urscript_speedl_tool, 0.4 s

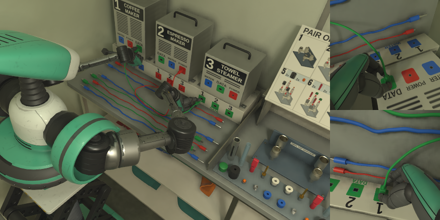R 189 944 1001, 90 14 42, -17 98 4, 3, tips 15 34 124, 16 59 126, 6 45 62, -10 43 56, -22 42 51. L -115 843 1264, 26 0 97, -3 -100 1, 2, tips 16 -36 124, 15 -60 126, 7 -45 63, -10 -43 56, -22 -42 50. Base. Camera 983, 3 71 71, 100 -4 0

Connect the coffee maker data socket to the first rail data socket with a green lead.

speedl(in_tool([-0.010, 0.000, 0.018, -0.01, 0.00, -0.02]), a=5) # right
rq_move(255) # right
set_thumb([0.000, 0.000, 0.000]) # right
set_index([0.000, 0.000, 0.000]) # right
set_middle([0.000, 0.000, 0.000]) # right
set_ring([0.000, 0.000, 0.000]) # right
set_little([0.000, 0.000, 0.000]) # right
speedl(in_tool([0.000, 0.000, 0.000, 0.00, 0.00, 0.00]), a=5) # left
rq_move(255) # left
set_thumb([0.000, 0.000, 0.000]) # left
set_index([0.000, 0.000, 0.000]) # left
set_middle([0.000, 0.000, 0.000]) # left
set_ring([0.000, 0.000, 0.000]) # left
set_little([0.000, 0.000, 0.000]) # left
set_base([0.000, 0.000, 0.000])
